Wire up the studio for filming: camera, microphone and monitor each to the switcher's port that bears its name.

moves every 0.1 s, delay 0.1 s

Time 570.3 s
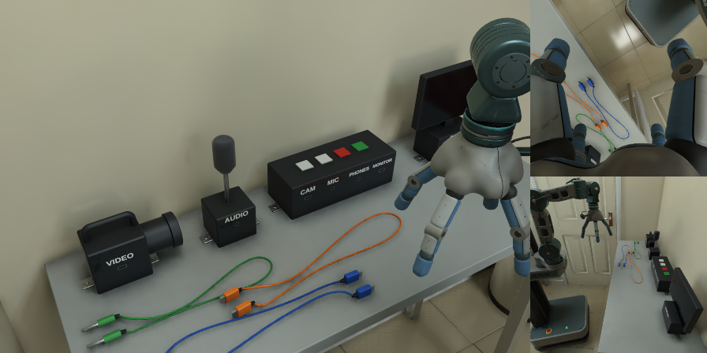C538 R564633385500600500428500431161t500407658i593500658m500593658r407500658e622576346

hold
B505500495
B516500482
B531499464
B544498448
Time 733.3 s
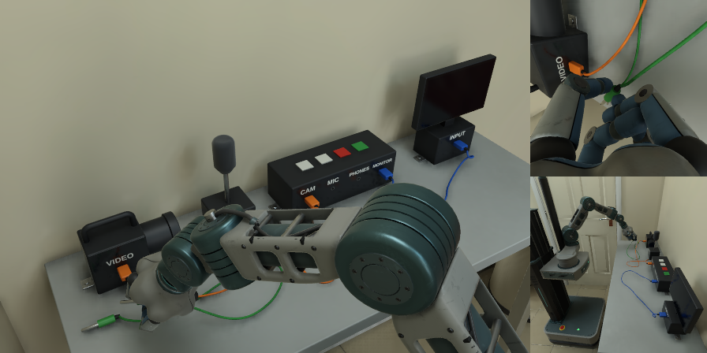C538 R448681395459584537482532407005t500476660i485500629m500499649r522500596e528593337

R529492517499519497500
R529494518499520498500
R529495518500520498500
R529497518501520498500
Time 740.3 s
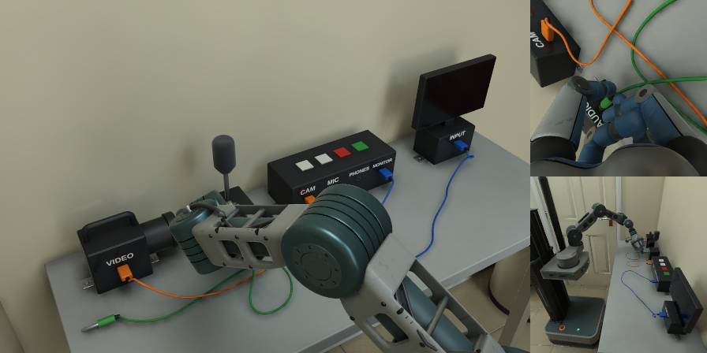C538 R486686436518577561411539476001t500483658i485500629m500502652r522500596e516605353

Rt500512494m500488492
hold
hold
R500500502
R499500504
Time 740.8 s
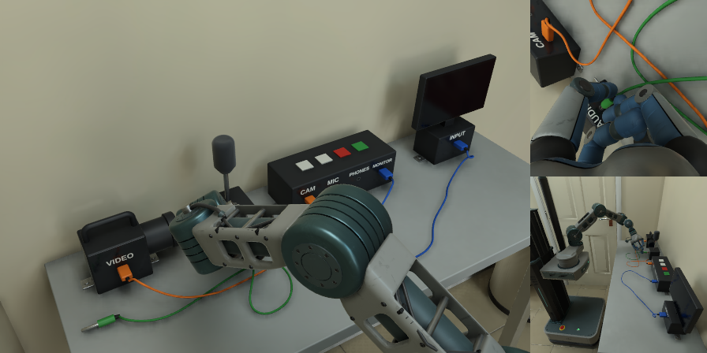C538 R486686436518577561411539476000t500484658i485500629m500503652r522500596e516605353

R499499505
R499499506
R499500506
R498501506
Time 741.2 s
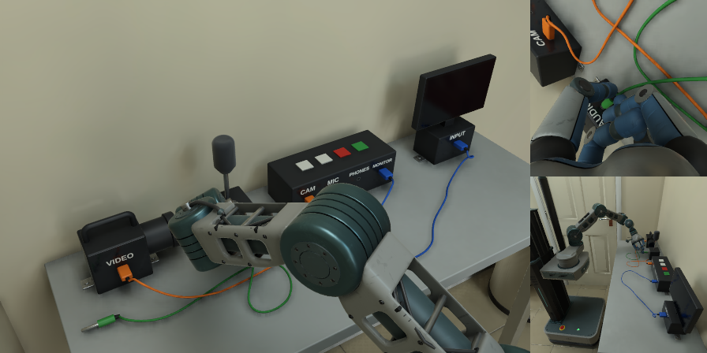C538 R486686438518577561411539476000t500484658i485500629m500503652r522500596e516606354

R497500506
R496499506
R496499508
R497500509
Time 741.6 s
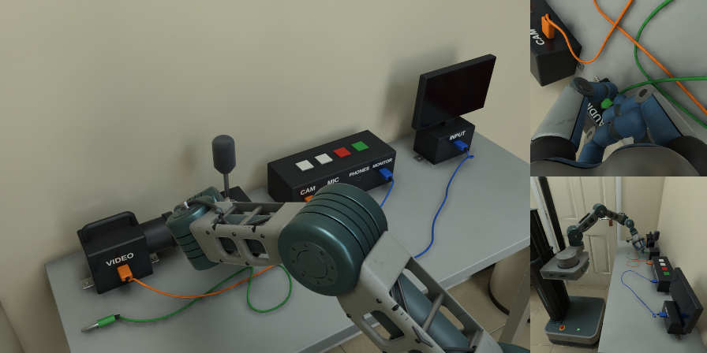C538 R485686438519577561411540477000t500484658i485500629m500503652r522500596e515606354

hold
R498500506
hold
hold
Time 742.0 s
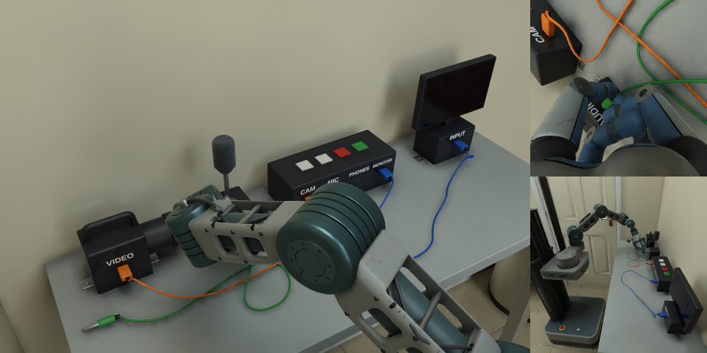C538 R485686439518577561411540477000t500484658i485500629m500503652r522500597e515607355

hold
R498499505
R497500506
R497499507
R497499508
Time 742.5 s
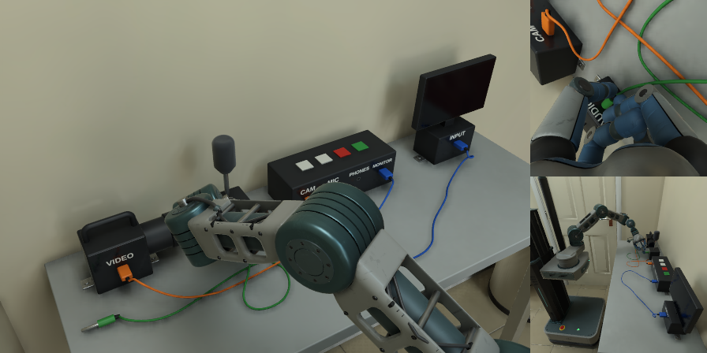C538 R485686440518577561411540477000t500484658i485500629m500503652r522500597e515607356

R498500508
R497501508
R496500509
R496499510
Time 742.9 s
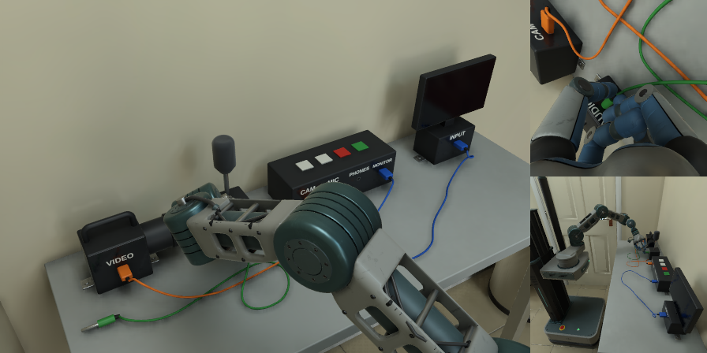C538 R484687441519577560411540477000t500484658i485500629m500503651r522500597e514607357

hold
R497499508
R499499504
R501499500
R501500498
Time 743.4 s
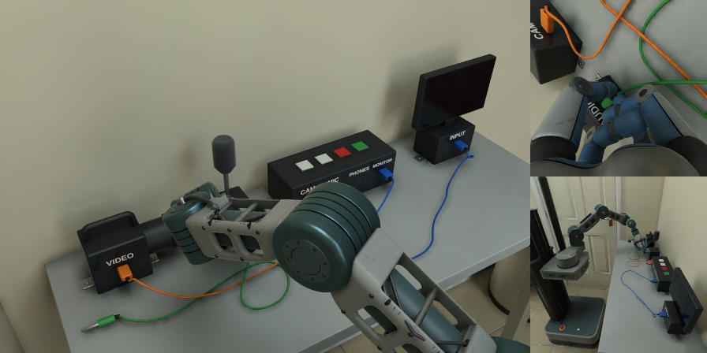C538 R484687441519578560411540476000t500483658i485500629m500502651r522500597e514607357

R502500498
R502500498
R501500499
R500500501
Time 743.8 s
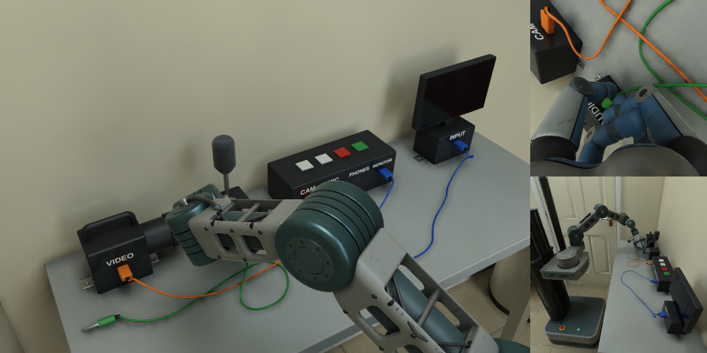C538 R484686441518577561411539476000t500484658i485500629m500503652r522500597e515607356

R499500504
hold
hold
Rt500496499m500503502
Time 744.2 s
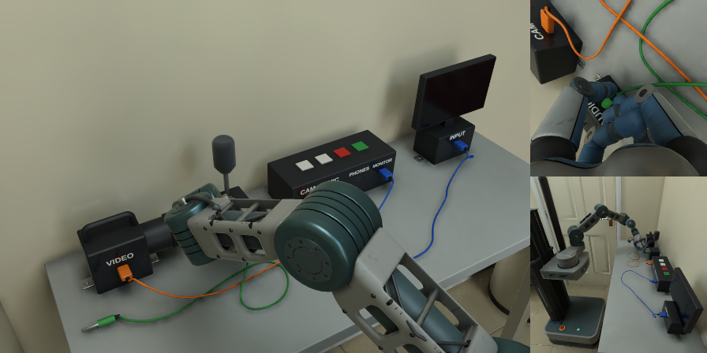C538 R484686441518577561411539476000t500484658i485500629m500503651r522500597e514607357

Rt500493498m500504503
Rt500493498m500505504
Rt500493498m500505504
Rt500489500m500506504
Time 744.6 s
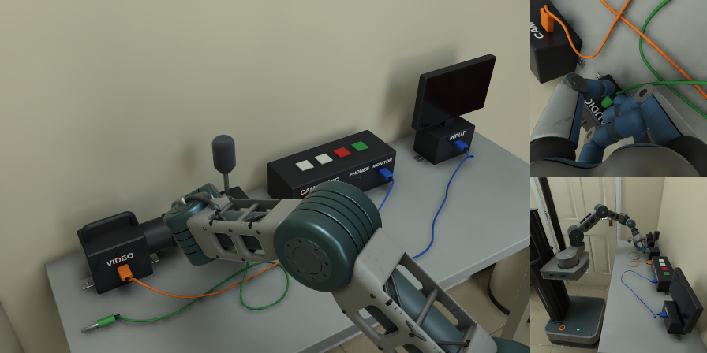C538 R484686441518577561411539476007t500478656i485500629m500504653r522500597e514607357

Rt500486502
Rt500485502m500502500
Rm500497497
Rm500494496
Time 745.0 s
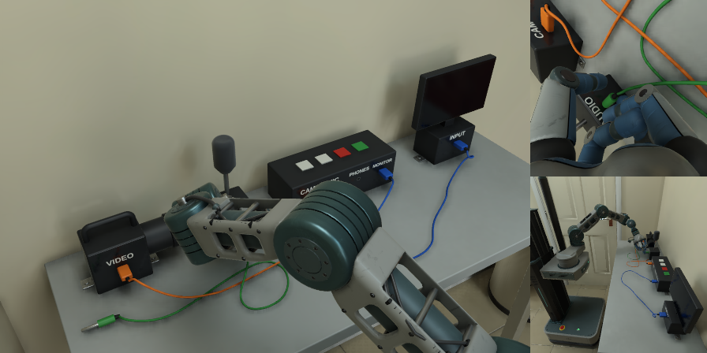C538 R484686441518577561411539476027t500463657i485500629m500509656r522500597e514607357

Rt500499500m500491494
Rm500488493
hold
Rm500490494
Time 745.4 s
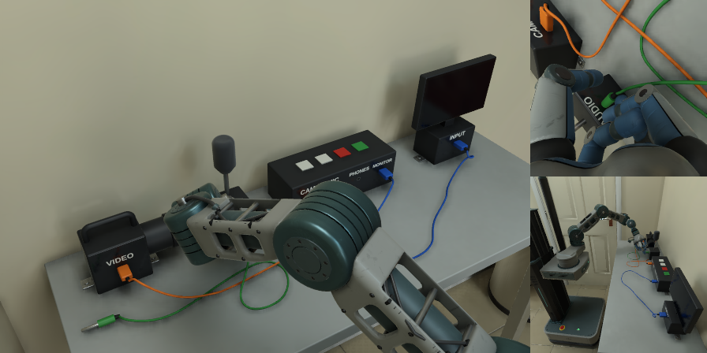C538 R484687441518577561411539476028t500458658i485500629m500505653r522500597e514607357

R501497500m500491495
R501488498m500495497e502499495
R500479493500499500500m500498500
R497473485499495499500m500501501
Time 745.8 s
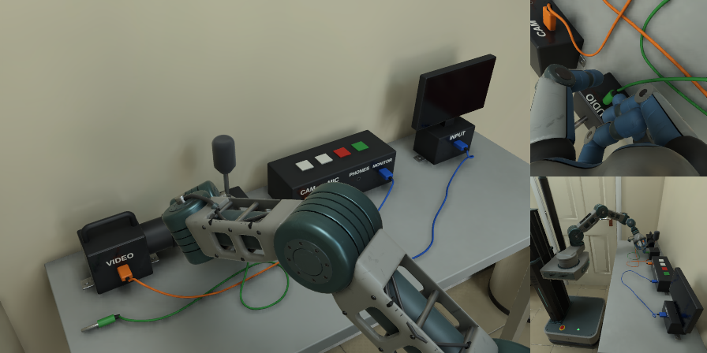C538 R483684440518577561411539476023t500458658i485500629m500500650r522500597e514607356

R490474479497490497500m500505503
R484481478495486496500m500505503
R480489478494483496500m500504503
R477494480494482496500
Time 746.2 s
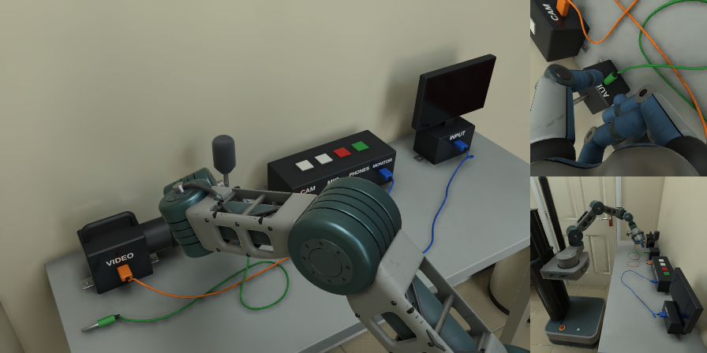C538 R479675432511580559418541461026t500458658i485500629m500504653r522500597e518601350

R476496480495482496500
R476498481495482496500
R476499481496481496500
R476500482496481497500
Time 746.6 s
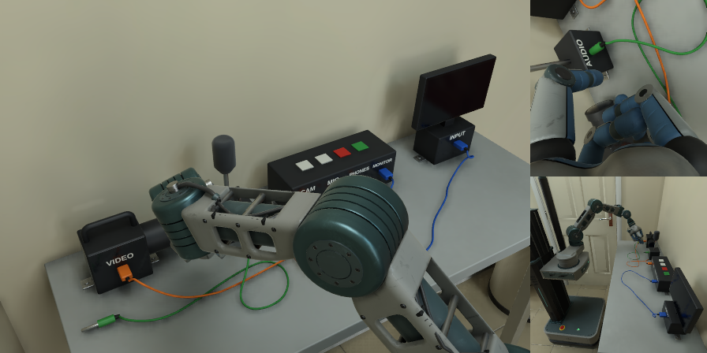C538 R468673424501583555434542438028t500458658i485500629m500505655r522500597e519598347

R476501482497481497500
R476502482497481498500e500501495
R475502482497481498500
R475503482498481498500
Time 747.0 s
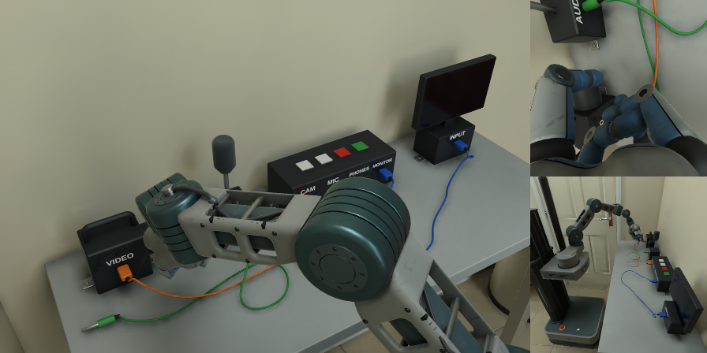C538 R458674416490586550456541420028t500458658i485500629m500505655r522500597e519597345

R475504484499481498500
R475505483499481498500
R475505483499481499500
R476506483500481499500
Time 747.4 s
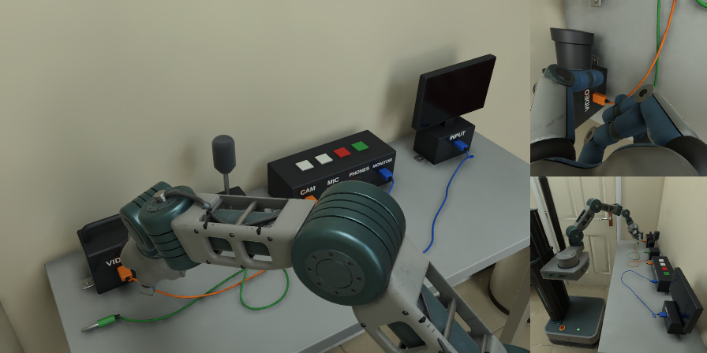C538 R447676408480587545481541411028t500458658i485500629m500505655r522500597e518597344

R476507483500481499500
R476508483501481500500
R476509485501481500500
R478512485502481500500
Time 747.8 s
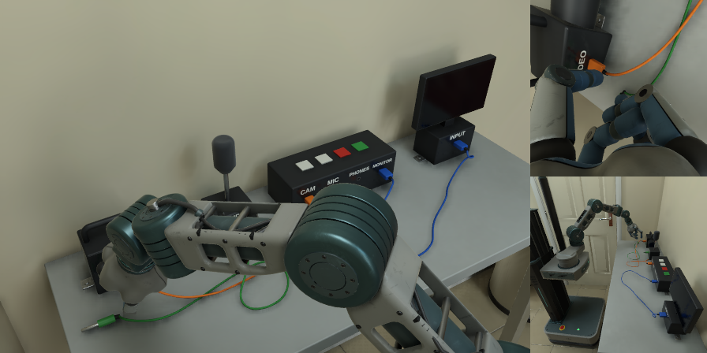C538 R438679402471587539503542409028t500458658i485500629m500505655r522500597e516598344

R479514486502481500500e495508501
R485515490502484501500
R491512494501489501500
R497508498501494500500
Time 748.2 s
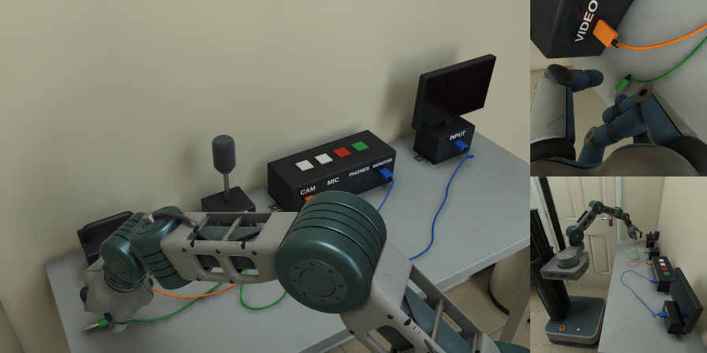C538 R429685395461586532528545415028t500458658i485500629m500505655r522500597e514601345

hold
hold
hold
hold
Rm500493495
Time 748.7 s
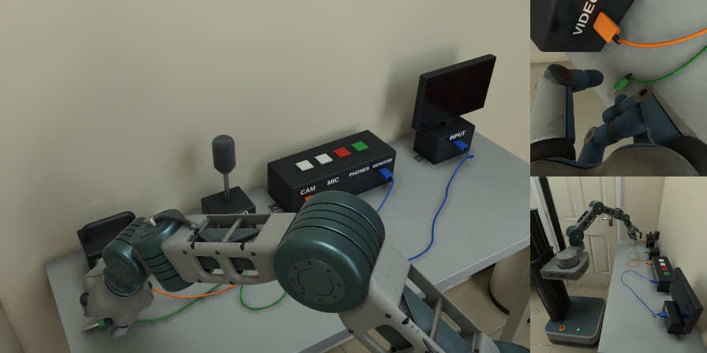C538 R428686395460586532531545416028t500458658i485500629m500505655r522500597e513602345

hold
hold
Rm500496496
Rm500497496
Rm500497497
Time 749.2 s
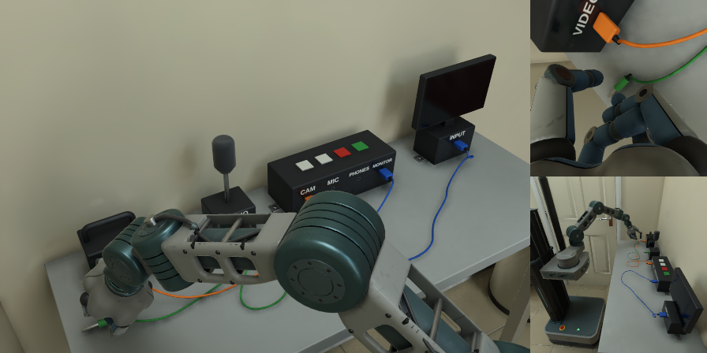C538 R428686395460586532531545416021t500458658i485500629m500499649r522500596e513602345

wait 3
R500511500499500501500
R499521500
R499524501
R499520500
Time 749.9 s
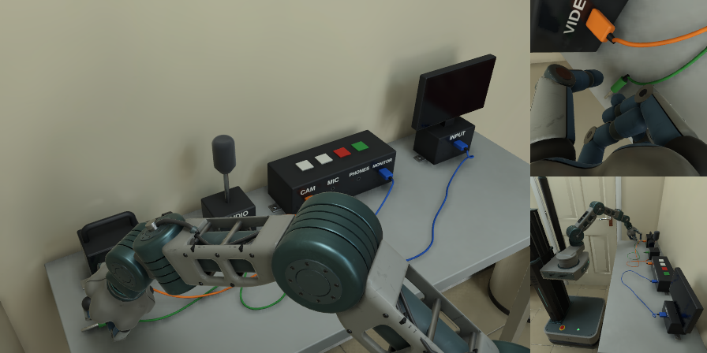C538 R428690395460586531531545416021t500458658i485500629m500498648r522500596e512603346

R501515499
R501511500
hold
R500502500
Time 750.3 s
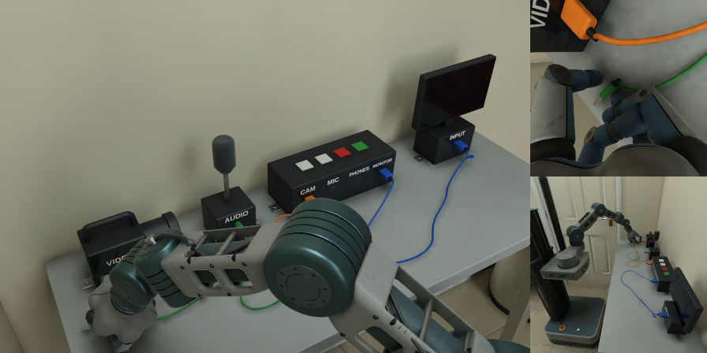C538 R428697395459586531531545416021t500458658i485500629m500498648r522500596e511606347

Rm500498498
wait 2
Rt500506503m500497497
hold
Rt500508502
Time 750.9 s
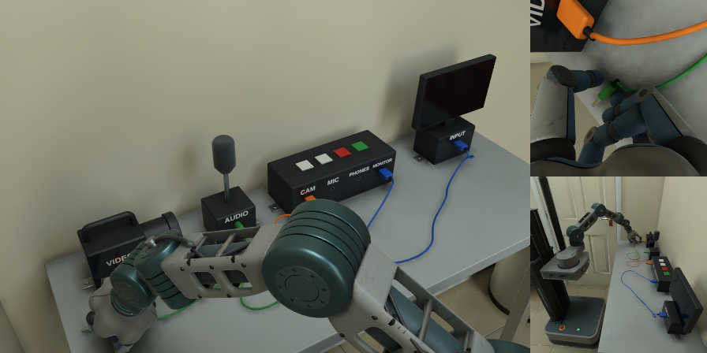C538 R428698395459586531531545416018t500461659i484500628m500498647r522500596e510606347

Rt500512499
Rt500514498
Rt500514498
Rt500514497
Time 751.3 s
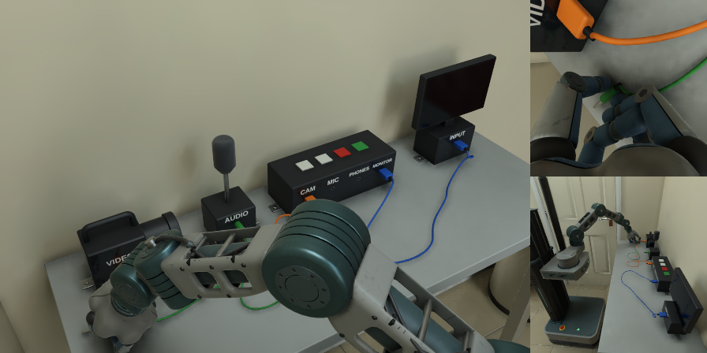C538 R428698395459586531531545416007t500473660i484500628m500498647r522500596e510606347

Rt500516495m500493495
Rm500491494
Rm500491493
hold
Rm500490492
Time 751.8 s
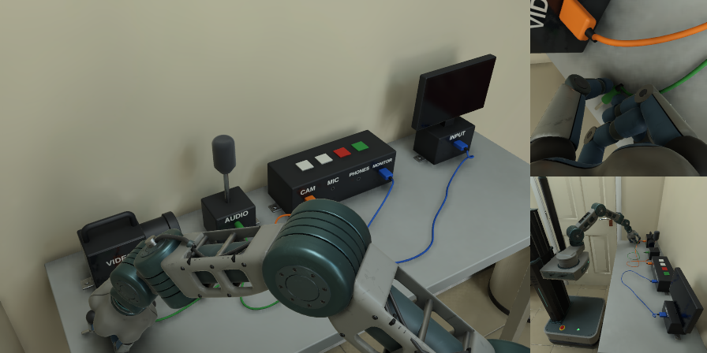C538 R428697395459586531531545416004t500476660i485500629m500499648r522500596e510606347

hold
R502494500499501500500
R504480501497503501500
R511466505495507502500
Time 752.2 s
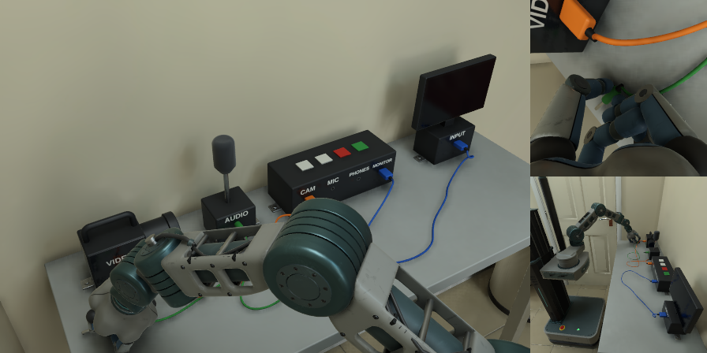C538 R428696395460586531530544415004t500477660i485500629m500500648r522500596e511606347

R520458510493511503500
R529460513491514503500e526478499
R537466517491515503500
R542473519491515503500
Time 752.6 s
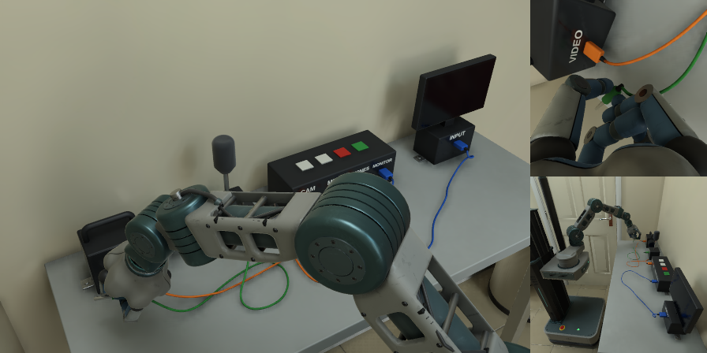C538 R437680399461587528513536408004t500477660i485500629m500500648r522500596e519597347

R545479521490515503500
R546484522490515503500
R547488522491515502500
R548492523491516502500
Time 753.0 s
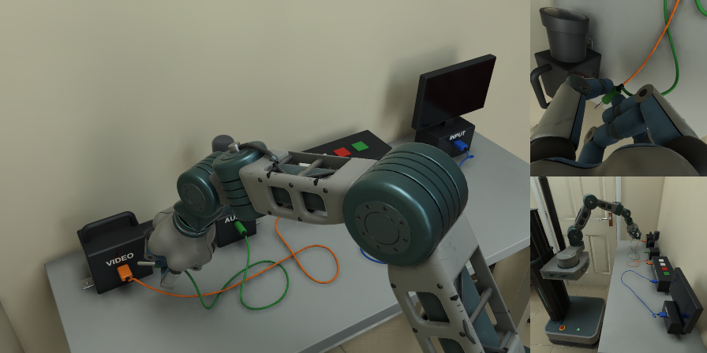C538 R456671408462589525491524403004t500477660i485500629m500500648r522500596e531589348

R548494523491516502500
R549496524491515502500
R548498524491515502500
R548500524491515502500e517498509
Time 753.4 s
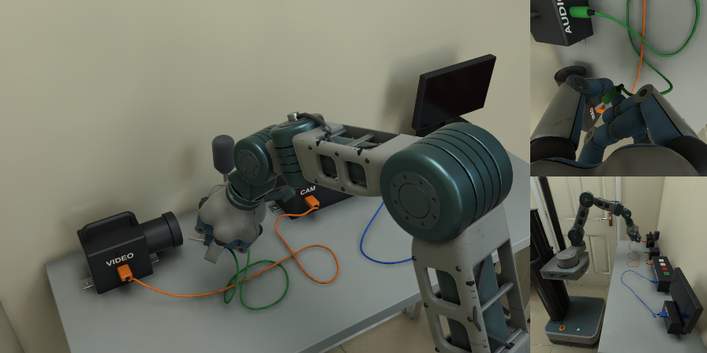C538 R476669417464591522469511406004t500477660i485500629m500500648r522500596e541584351

R548501523492515502500
R548502523492516502500
R548504525492516501500
R547506525492515501500
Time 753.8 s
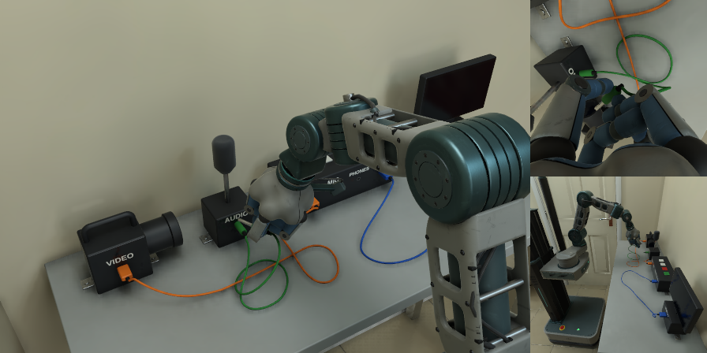C538 R496670427466592519448499415004t500477660i485500629m500500648r522500596e548583355

R546506524492515501500
R547508525492516501500
R546510526492516501500
R545512526492516501500
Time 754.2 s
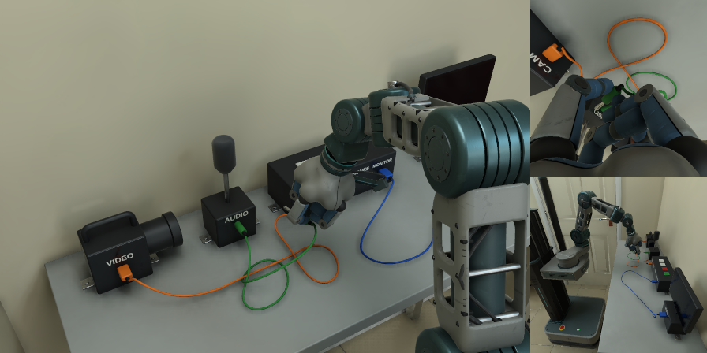C538 R516673438469594516430489430004t500477660i485500629m500500648r522500596e553583363

R544513527492516501500
R543516527493516501500
R540519529493516501500e514514532
R531521527494514500500
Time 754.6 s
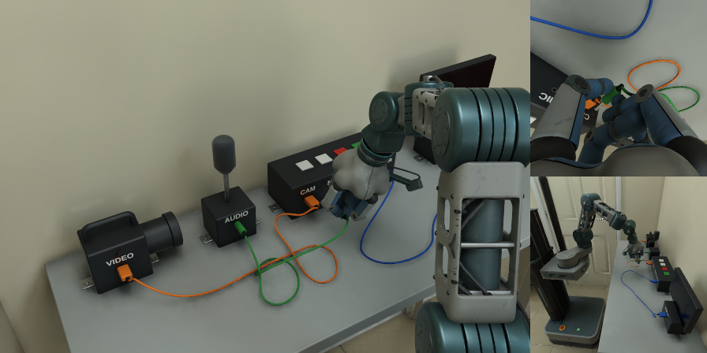C538 R534679449471595513416481449004t500477660i485500629m500500648r522500596e559585376

R519521522495511500500
R508515515497508500500
R502507507
hold
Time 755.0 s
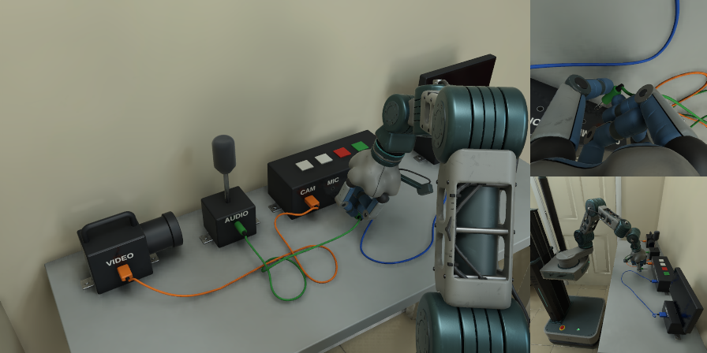C538 R541686457472595510410477464004t500477660i485500629m500500648r522500596e562591387

hold
R497497508
R493495516501499499500
R492495518
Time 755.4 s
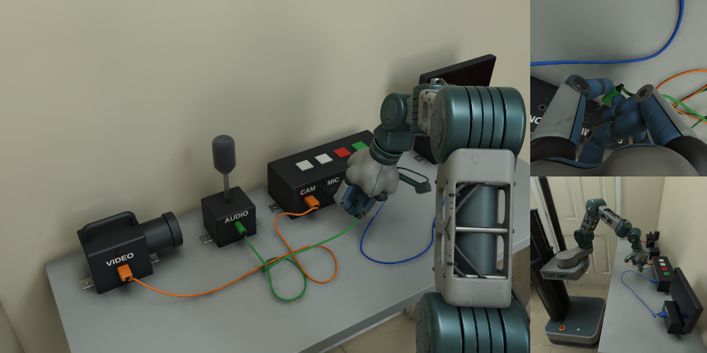C538 R541686459472595511410478464004t500477660i485500629m500500648r522500596e562591388

R492496515
R495498511
R496500508
R497500506
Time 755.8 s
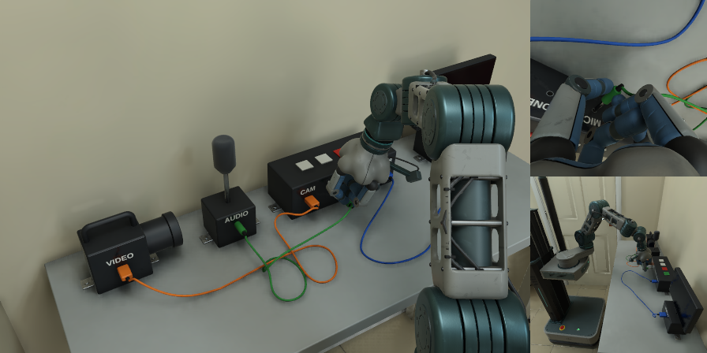C538 R538685465473596511410479463004t500477660i485500629m500500648r522500596e561593393

R497500505
hold
R499499501
hold
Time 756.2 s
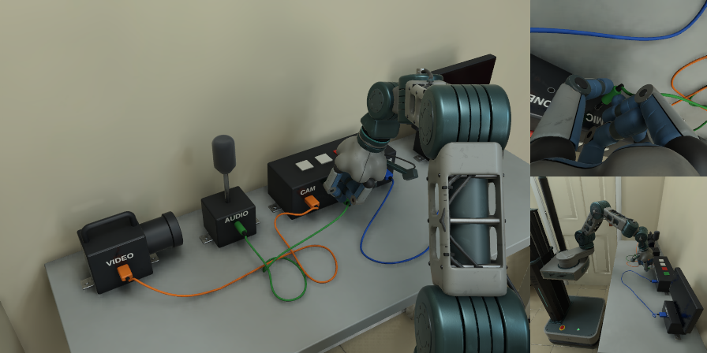C538 R537685467473596511410479463004t500477660i485500629m500500648r522500596e561594395

hold
hold
R498500503
R497501507
R496501508
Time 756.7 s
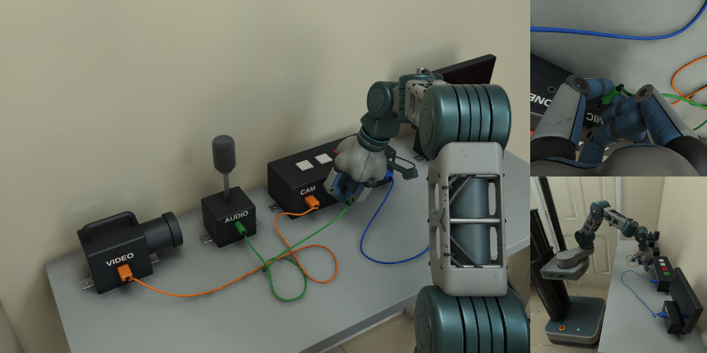C538 R536684467473596511410479463004t500477660i485500629m500500648r522500596e561594395

R497500507
R497499506
hold
hold
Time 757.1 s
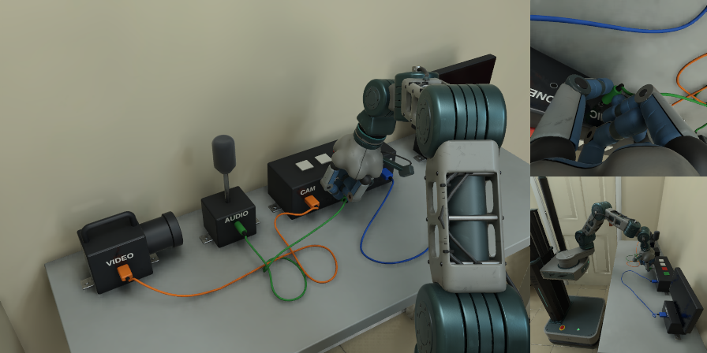C538 R535685469473596511410479463004t500477660i485500629m500500648r522500596e560595397

hold
hold
Rt500493498m500506505
Rm500508505
Rt500493498m500510506
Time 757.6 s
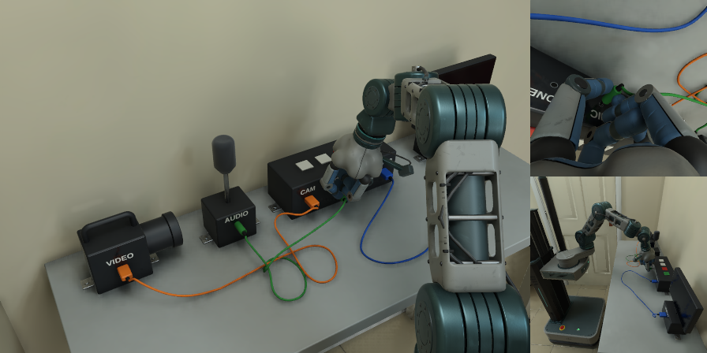C538 R535685470473596511410479463006t500475660i485500629m500500648r522500596e560596397

Rt500490500m500510506
Rt500497500m500502502
Rt500502500m500497501
Rt500505500
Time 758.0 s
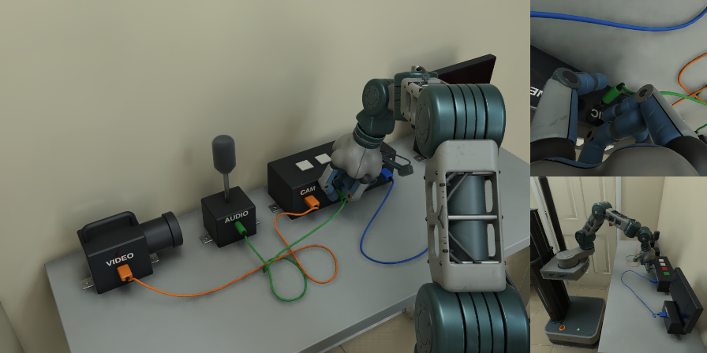C538 R535685470473596511410479463026t500465658i485500629m500510655r522500597e560596397

Rt500504500
Rt500502499
Rt500502499
hold
hold
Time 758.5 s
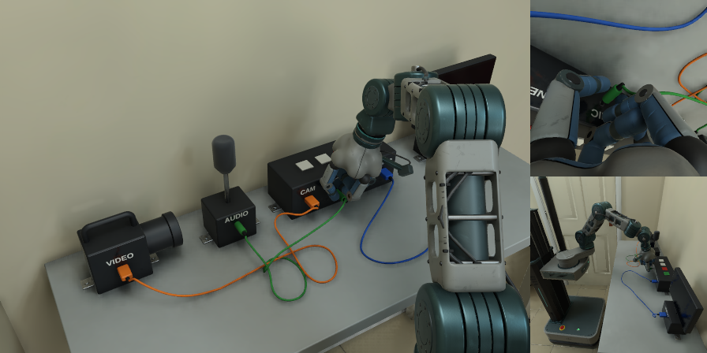C538 R535685470473596511410479463016t500471657i485500629m500506654r522500597e560596397

R503500495
R507501491
R508501490
R507501491
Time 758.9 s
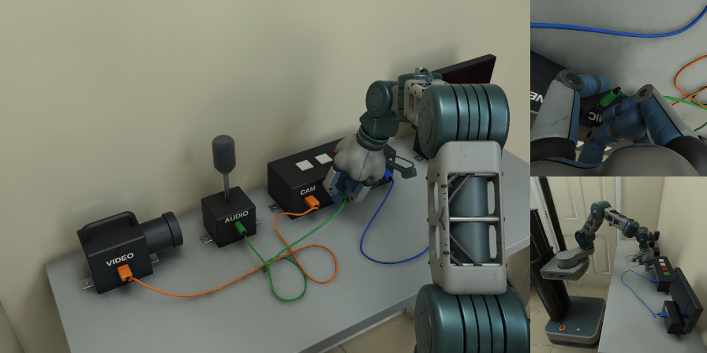C538 R537685468473595511410479463015t500472657i485500629m500506655r522500597e561595396

Rm500499500
R501500498
R500500499499500500500
hold
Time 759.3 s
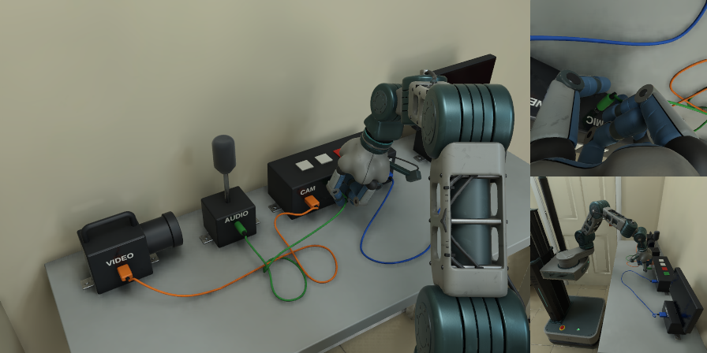C538 R538685466473595511410479463016t500472657i485500629m500506655r522500597e561594394

hold
Rt500507502m500492495
Rt500510500
Rt500512499m500493495
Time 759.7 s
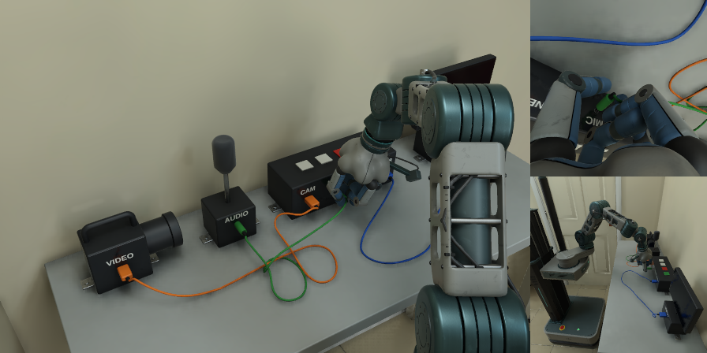C538 R538685466473596511410478463010t500475659i485500629m500504654r522500597e561594394

R501500500t500515496
Rt500515495m500494496
Rt500515494m500491494
Rm500489493
